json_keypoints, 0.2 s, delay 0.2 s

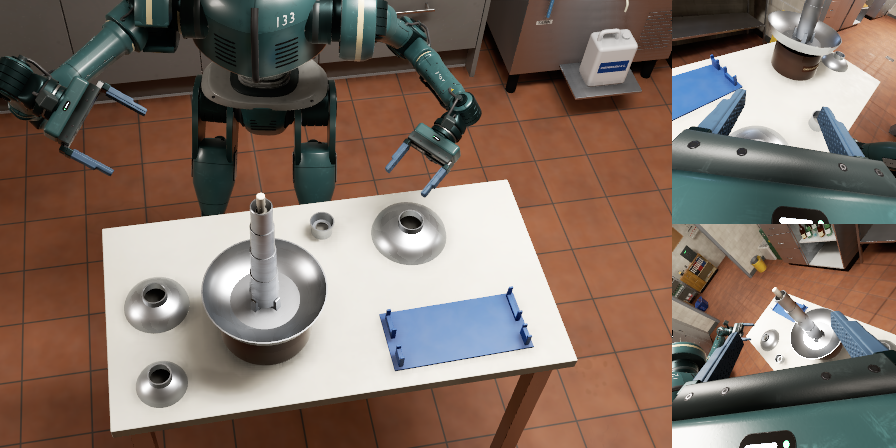R 516 -198 1291, 23 88 -42, 84 -40 -38, 110. L 279 339 935, 71 -60 -36, -64 -77 1, 90. Base. Camera 1576 140 2470, -60 2 -80, -2 100 4
{"right": {"points": [488.6, -303.7, 1341.8, 462.0, -172.4, 1315.9, 570.7, -224.4, 1267.0]}, "left": {"points": [193.3, 411.6, 977.5, 243.4, 296.8, 935.4, 314.2, 381.3, 933.8]}, "base": [0.0, 0.0, 0.000]}

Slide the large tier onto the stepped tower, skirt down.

{"left": {"points": [152.9, 456.1, 913.0, 201.3, 346.7, 856.9, 269.6, 433.2, 855.6]}, "base": [-0.3, 0.1, 0.000]}
